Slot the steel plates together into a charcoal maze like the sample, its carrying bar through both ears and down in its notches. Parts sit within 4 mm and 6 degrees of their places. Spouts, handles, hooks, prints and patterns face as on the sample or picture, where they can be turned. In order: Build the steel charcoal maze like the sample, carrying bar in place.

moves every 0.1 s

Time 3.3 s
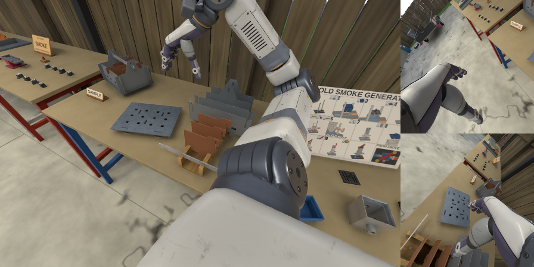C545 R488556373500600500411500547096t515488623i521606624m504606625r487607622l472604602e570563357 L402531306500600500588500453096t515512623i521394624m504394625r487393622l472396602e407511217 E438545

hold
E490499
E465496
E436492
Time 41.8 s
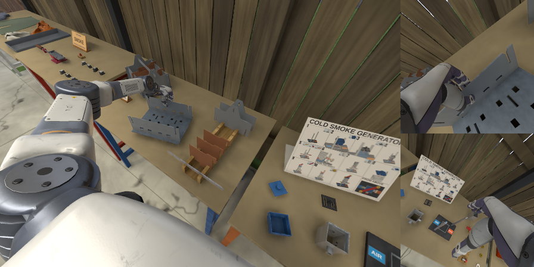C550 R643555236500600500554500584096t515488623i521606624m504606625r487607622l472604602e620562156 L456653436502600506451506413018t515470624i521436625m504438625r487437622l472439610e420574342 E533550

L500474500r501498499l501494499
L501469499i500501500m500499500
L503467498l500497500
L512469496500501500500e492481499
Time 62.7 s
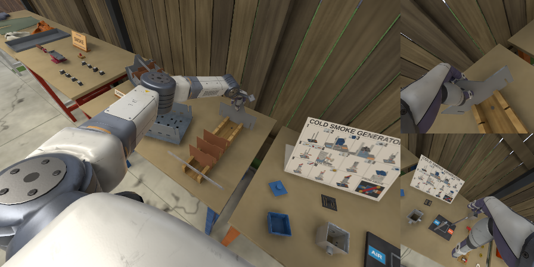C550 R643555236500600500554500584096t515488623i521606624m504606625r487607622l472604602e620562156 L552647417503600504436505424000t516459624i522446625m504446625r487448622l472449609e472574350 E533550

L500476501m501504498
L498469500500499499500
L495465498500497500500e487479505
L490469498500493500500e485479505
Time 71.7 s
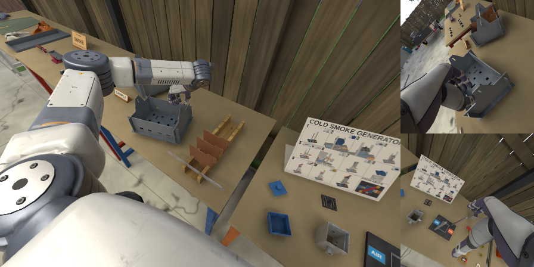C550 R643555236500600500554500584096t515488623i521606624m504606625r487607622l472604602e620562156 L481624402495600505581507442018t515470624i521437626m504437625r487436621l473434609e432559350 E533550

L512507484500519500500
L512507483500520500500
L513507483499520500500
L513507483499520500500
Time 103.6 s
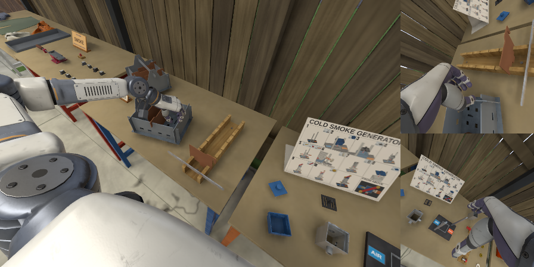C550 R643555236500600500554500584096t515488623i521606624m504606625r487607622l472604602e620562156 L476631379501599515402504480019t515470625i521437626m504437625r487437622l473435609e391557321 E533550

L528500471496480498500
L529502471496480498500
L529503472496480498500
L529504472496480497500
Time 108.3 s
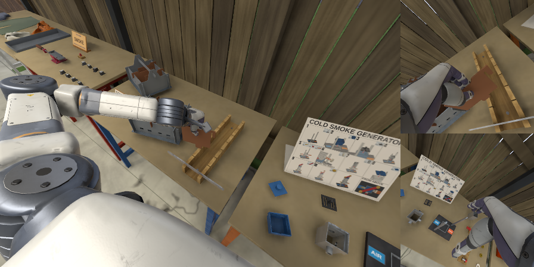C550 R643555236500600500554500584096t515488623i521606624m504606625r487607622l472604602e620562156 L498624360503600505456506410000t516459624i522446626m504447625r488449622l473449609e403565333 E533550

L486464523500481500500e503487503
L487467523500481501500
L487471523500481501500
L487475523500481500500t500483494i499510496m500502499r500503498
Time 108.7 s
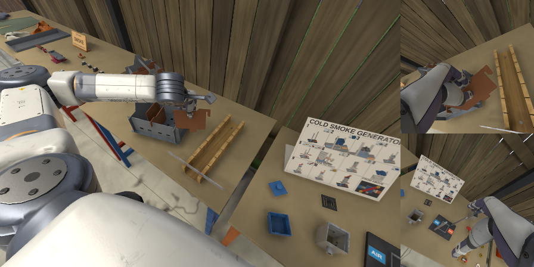C550 R643555236500600500554500584096t515488623i521606624m504606625r487607622l472604602e620562156 L492610370501600506482506402000t516459624i522446626m504447625r488449622l473449609e404560334 E533550

L486478524500481500500
L485479524500481500500
L486480525501481500500
L487483524501481501500
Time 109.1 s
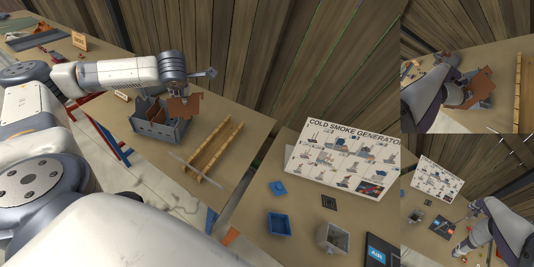C550 R643555236500600500554500584096t515488623i521606624m504606625r487607622l472604602e620562156 L486602380500600506510506401000t516459625i522445626m504447625r487449621l473449609e407559336 E533550

L487486524500481501500
L487491523500481500500
L486495523500481500500
L486497523501481500500
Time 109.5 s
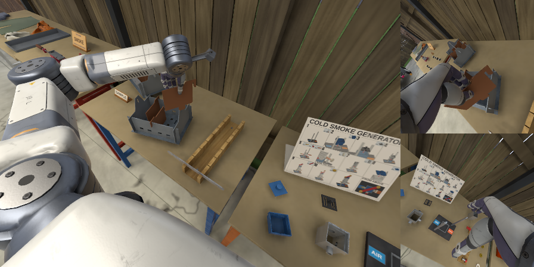C550 R643555236500600500554500584096t515488623i521606624m504606625r487607622l472604602e620562156 L481598389498600505537506407000t516459625i522445626m504447625r487449621l473449609e411559339 E533550

L486497524501481501500
L486500524500481501500
L486503524500481500500
L486507524500481500500
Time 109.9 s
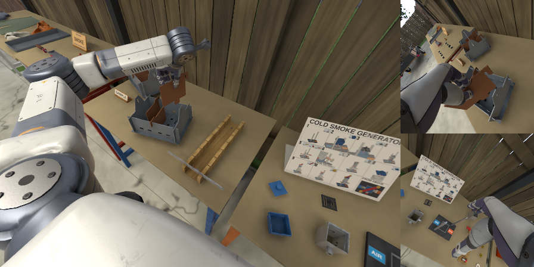C550 R643555236500600500554500584096t515488623i521606624m504606625r487607622l472604602e620562156 L475598399496600504561506421000t516459625i522445626m504447625r487449621l473449609e416560343 E533550

L486510523501481500500e514502507
L487513522501481501500e515503507
L487515522500482501500e516505507
L487519522500483500500e516506507
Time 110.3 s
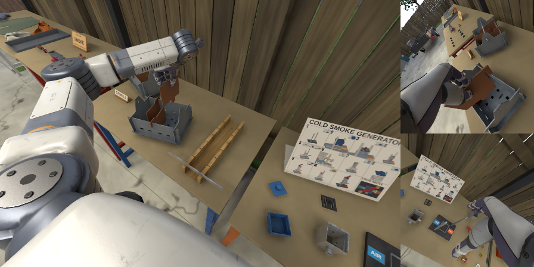C550 R643555236500600500554500584096t515488623i521606624m504606625r487607622l472604602e620562156 L469604409494600503580506440000t516459625i522445626m504447625r487449621l473449609e423562346 E533550

L489522520500485500500t500483493i498511495r500502499
L492528514501489500500
L495534509501492500500
L497540504
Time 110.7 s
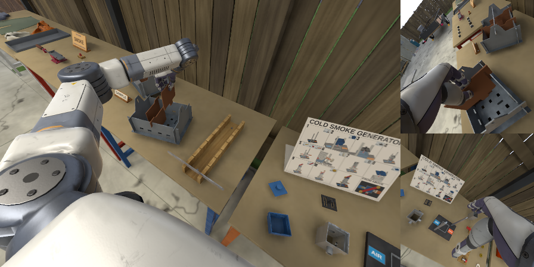C550 R643555236500600500554500584096t515488623i521606624m504606625r487607622l472604602e620562156 L465616416494600502589506455000t515459624i520445625m504447625r487449621l473449609e428566347 E533550

L499542501
L500541499
L500537499e506512500
L501533499e506509500
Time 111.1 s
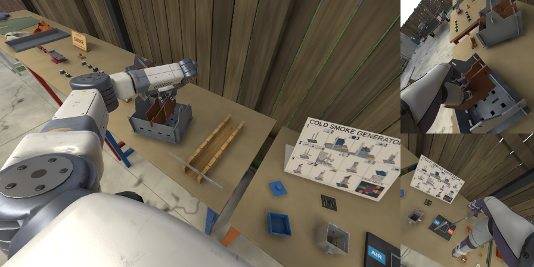C550 R643555236500600500554500584096t515488623i521606624m504606625r487607622l472604602e620562156 L465634416494600502589506455000t515459624i520445625m504447625r487450621l473449609e431573347 E533550

L501529499500500500500
L500523499
L500517500
L500511500
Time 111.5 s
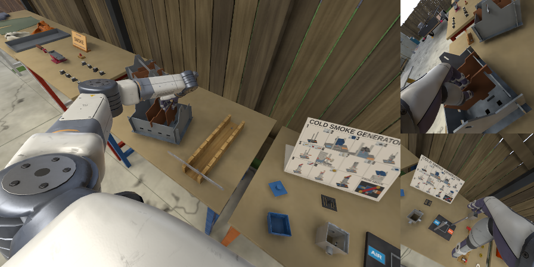C550 R643555236500600500554500584096t515488623i521606624m504606625r487607622l472604602e620562156 L465644416494600502589506455000t515459624i520445625m504447625r487450621l473449609e433577347 E533550

L500506500
hold
L500499499
hold
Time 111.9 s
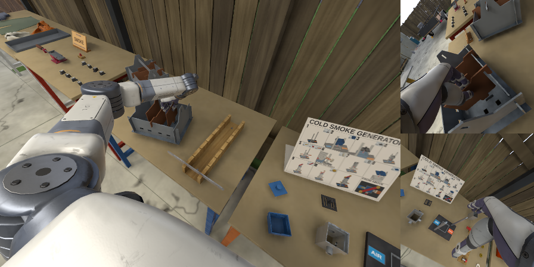C550 R643555236500600500554500584096t515488623i521606624m504606625r487607622l472604602e620562156 L465646416494600502589506455000t515459624i520445625m504447625r487450621l473449609e434577347 E533550

hold
hold
L500499500
L501500501500501500500
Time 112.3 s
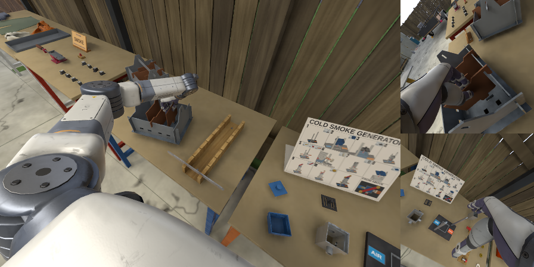C550 R643555236500600500554500584096t515488623i521606624m504606625r487607622l472604602e620562156 L465646416494600502589506456000t515459624i520445625m504447625r487450621l473449609e433577347 E533550

L502501502501501499500
L502502502501501499500
L501503502501501499500
L501503501
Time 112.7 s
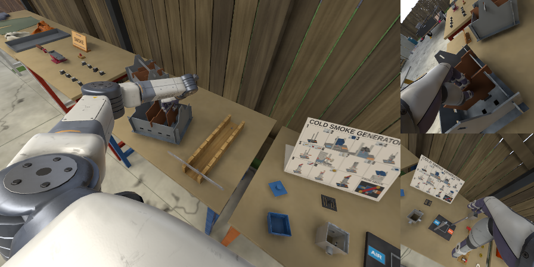C550 R643555236500600500554500584096t515488623i521606624m504606625r487607622l472604602e620562156 L465648417495600504589506454000t515459624i520445625m504447625r487450621l473449609e434578347 E533550

L501504501
L500504500500501500500
L500504500i500512496m500501500
L500504499
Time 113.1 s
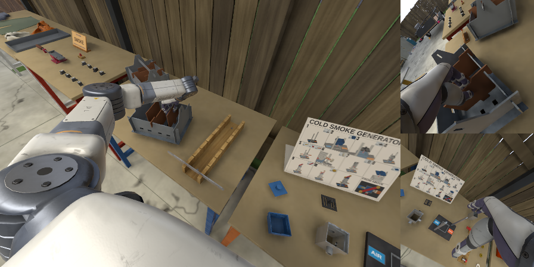C550 R643555236500600500554500584096t515488623i521606624m504606625r487607622l472604602e620562156 L465650417495600504588506453000t515459624i520445626m504446625r487449621l473449609e434579346 E533550

L501504499
L500504500
L500504500
L500504499
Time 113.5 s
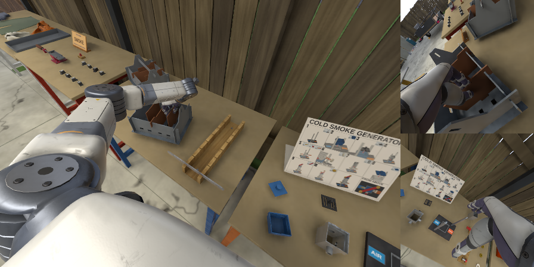C550 R643555236500600500554500584096t515488623i521606624m504606625r487607622l472604602e620562156 L466652417496600504588506453000t515459624i520445626m504446625r487449621l473449609e435580346 E533550

L500504499
L500504500
L500504500
L500503500
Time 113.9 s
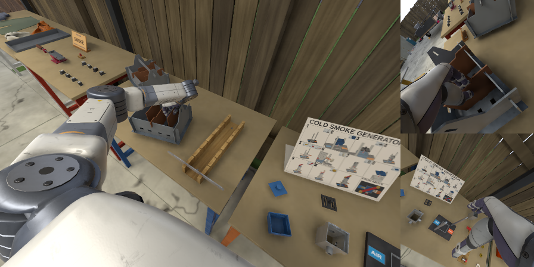C550 R643555236500600500554500584096t515488623i521606624m504606625r487607622l472604602e620562156 L466654417496600504588506453000t515459624i520445626m504446625r487449621l473449609e436581346 E533550

hold
hold
L500499500t499484493i500512495m500502499
hold
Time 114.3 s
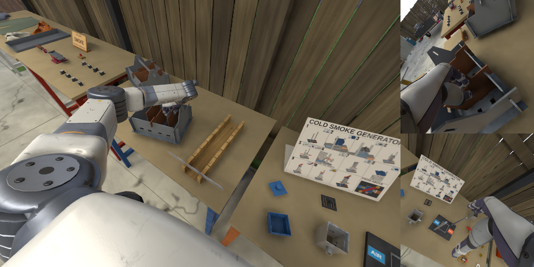C550 R643555236500600500554500584096t515488623i521606624m504606625r487607622l472604602e620562156 L466654417496600504588506453000t515459624i521446626m504446625r487449621l473449609e436581346 E533550

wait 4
L500500500t500491497i500505498m500501500r500501500
Lt501500500i500501500m500501500r500501500
Lt500502500i500498500m500498500r500498500l500498500
Lt500504500i500496500m500495500r500495500l500495500
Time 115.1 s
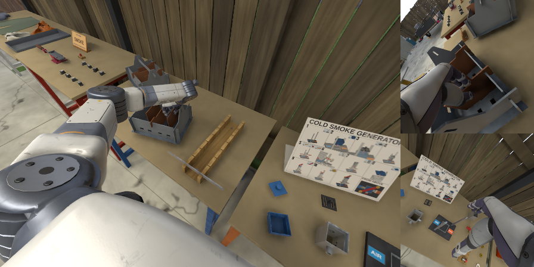C550 R643555236500600500554500584096t515488623i521606624m504606625r487607622l472604602e620562156 L466654417496600504588506453001t516461625i521445626m504446625r487449622l473449609e436581346 E533550

Lt499509500i500490500m500490500r500488500l499488500
Lt499508500i500492500m500492500r500489500l500489500
Li500496500l500492500
Ll500496500
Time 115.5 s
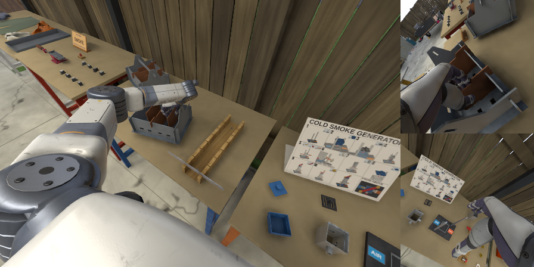C550 R643555236500600500554500584096t515488623i521606624m504606625r487607622l472604602e620562156 L466654417496600504588506453018t515470625i521436626m504437625r487437621l473436609e436581346 E533550

hold
hold
L500498500
L500494500r501500500
L500487500
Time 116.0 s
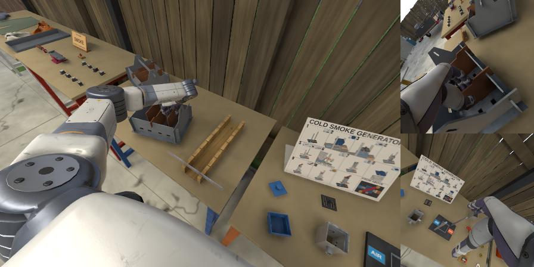C550 R643555236500600500554500584096t515488623i521606624m504606625r487607622l472604602e620562156 L466653417496600504588506453019t515470625i521437626m504437625r487436621l472435609e435581346 E533550

L500479499
L500471499
L501465500
L501463499
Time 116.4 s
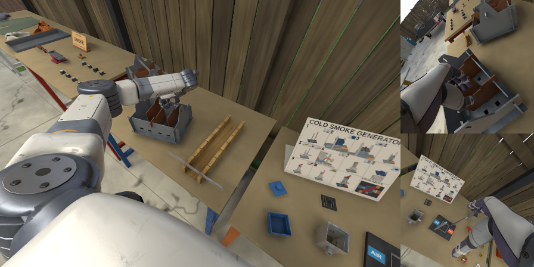C550 R643555236500600500554500584096t515488623i521606624m504606625r487607622l472604602e620562156 L466640417496600504588506453019t515470625i521437626m504437625r488436621l472435609e432577347 E533550

L501464497500502500500
L503468492500506500500
L505472485500510500500e481485496
L507477479500513500500
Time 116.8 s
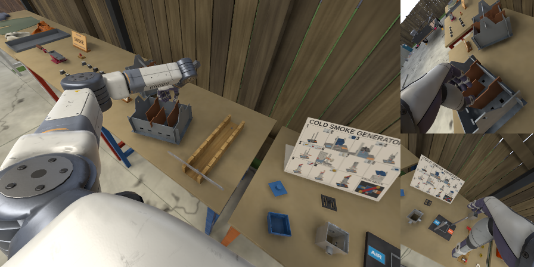C550 R643555236500600500554500584096t515488623i521606624m504606625r487607622l472604602e620562156 L467627413496600505583506444019t515470625i521437626m504437625r488436621l472435609e426571346 E533550

L509480474500517500500
L511483471499519500500
L511485470499519500500
L511488471499519500500
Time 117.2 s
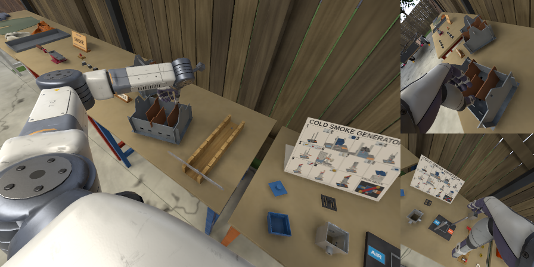C550 R643555236500600500554500584096t515488623i521606624m504606625r487607622l472604602e620562156 L472620401497600505565506424019t515470625i521437626m504437625r488436621l472435609e417567342 E533550

L511492471500520500500
L511496471500520500500
L511499470499520500500
L511502470499519500500
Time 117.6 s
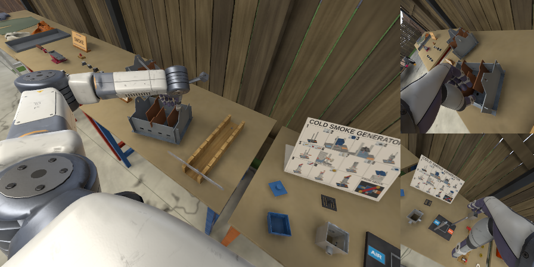C550 R643555236500600500554500584096t515488623i521606624m504606625r487607622l472604602e620562156 L477619389498600506541506409019t515470625i521437626m504437625r488436621l472435609e409565338 E533550

L511503471500519500500
L511505471500520500500
L511509471499520500500
L510513471499519500500
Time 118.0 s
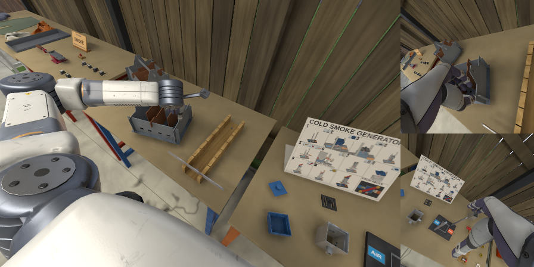C550 R643555236500600500554500584096t515488623i521606624m504606625r487607622l472604602e620562156 L481621376500600506514506401019t515470625i521437626m504437625r488436621l472435609e404564334 E533550

L510518470500519500500
L511520471500519500500
L511521471500519500500
L511523471500519500500
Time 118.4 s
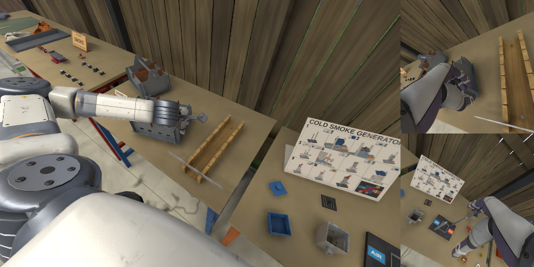C550 R643555236500600500554500584096t515488623i521606624m504606625r487607622l472604602e620562156 L486630364501600506486506401019t515470625i521437626m504437625r488436621l472435609e401565330 E533550

L511527470499520500500e497502497
L511531471499520500500e500504499
L511534471500519500500
L511538471500519500500
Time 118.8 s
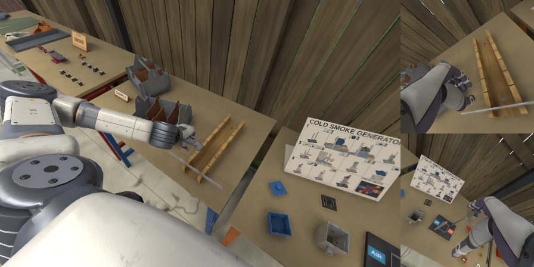C550 R643555236500600500554500584096t515488623i521606624m504606625r487607622l472604602e620562156 L491643352502600505459506409019t515470625i521437626m504437625r488436621l472435609e400567330 E533550

L511540471500520500500
L510539474500518500500
L508538478500514500500
L506534484500510499500
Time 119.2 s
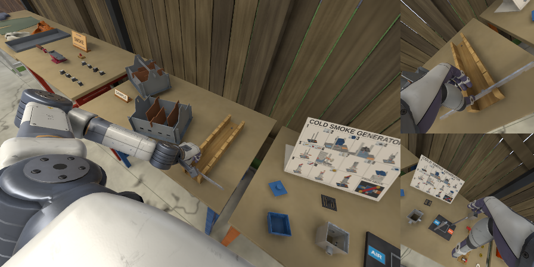C550 R643555236500600500554500584096t515488623i521606624m504606625r487607622l472604602e620562156 L495659342503600505439505421019t515470625i521437626m504437625r488436621l472435609e403574331 E533550

L503528491500506499500
L501519496500503500500
L500512498
L500506500
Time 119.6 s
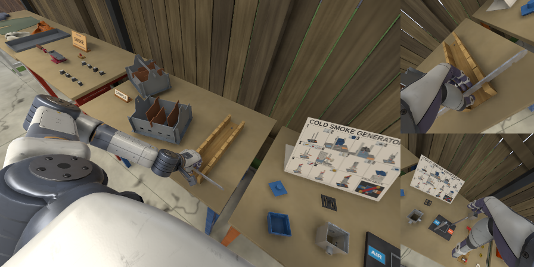C550 R643555236500600500554500584096t515488623i521606624m504606625r487607622l472604602e620562156 L495667340503600505435506424019t515470625i521437626m504437625r488436621l472435609e405579331 E533550

hold
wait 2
L500499500t500494500i500506500m500505500r500505500l500505500
hold
L500499500t500494500i499507500m500505500r500505500
